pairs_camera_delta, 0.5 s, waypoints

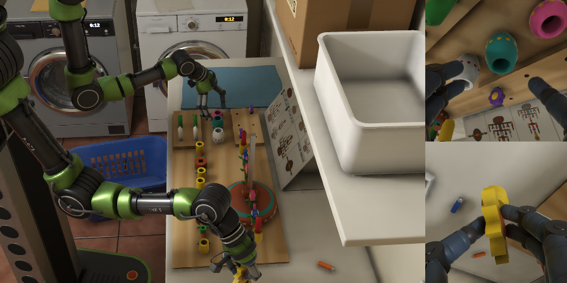R 75 322 1243, 12 67 73, -71 -46 54, 11, tips 0 -14 145, 12 12 147, -12 15 146. L 11 -112 1853, 30 86 42, 65 -50 57, 67, tips 0 43 145, 12 -42 147, -12 -41 147. Base. Camera 1233, 0 -75 -66

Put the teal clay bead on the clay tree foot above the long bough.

R: position x=+0 y=+0 z=+0 grip=-11 thumb thumb_x=+0 thumb_y=+20 thumb_z=-9 index index_x=+0 index_y=-14 index_z=-6 middle middle_x=+0 middle_y=-19 middle_z=-9 | L: position x=-7 y=-4 z=+16 rotation rx=-0.6 ry=-0.2 rz=-1.5 grip=+1 thumb thumb_x=+0 thumb_y=+0 thumb_z=+0 index index_x=+0 index_y=+0 index_z=+0 middle middle_x=+0 middle_y=+0 middle_z=+0 | base forward=+0 left=+0 turn_left=+0.0
